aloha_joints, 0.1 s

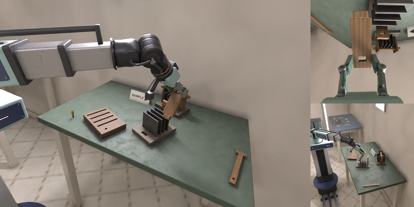R joints -35 97 89 89 24 -61 139, 629 508 1095, 27 63 -72, -94 34 -5, 49. Torso joints 688. Base. Camera 770 -74 1370, -32 81 -50, 91 41 9
[-0.614, 1.699, 0.089, 0.089, 0.427, -1.059, 2.425, 0.52, 0.688, 0.000, 0.000, 0.000]

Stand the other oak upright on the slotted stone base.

[-0.596, 1.635, 0.050, 0.050, 0.657, -0.851, 2.280, 0.41, 0.688, 0.000, 0.000, 0.000]
